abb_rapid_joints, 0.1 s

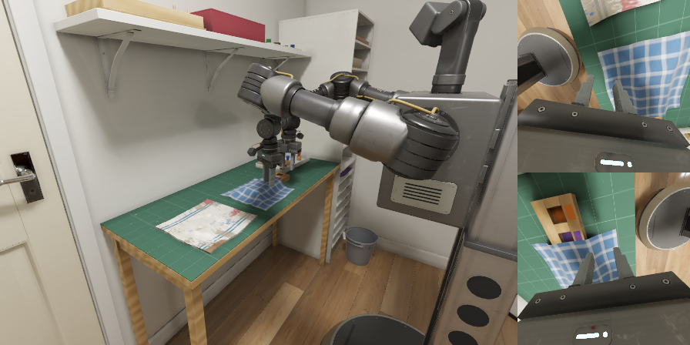R joints 107 15 -117 84 -69 19 65, 585 -159 891, 0 0 -100, -100 -6 0, 35. L joints 107 3 -113 84 -69 19 56, 548 47 896, -1 0 -100, 90 -43 -1, 35. Torso joints 662. Base. Camera 31 802 1263, 56 -75 -34, -80 -60 0
T_ROB_R: MoveAbsJ [107.0,15.0,-117.4,84.0,-68.8,18.8,65.3], vmax, fine, tool0;
T_ROB_R: g_MoveTo 35.0;
T_ROB_L: MoveAbsJ [106.8,2.8,-113.2,84.4,-69.4,19.1,56.0], vmax, fine, tool0;
T_ROB_L: g_MoveTo 35.0;
Set_torso [662.0];
Set_base [0.0,0.0,0.0];

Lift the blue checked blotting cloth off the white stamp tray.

T_ROB_R: MoveAbsJ [106.7,14.9,-117.5,83.9,-68.7,18.6,65.2], vmax, fine, tool0;
T_ROB_L: MoveAbsJ [105.2,2.5,-113.3,79.2,-70.6,19.2,71.6], vmax, fine, tool0;
Set_base [-0.2,0.0,0.0];
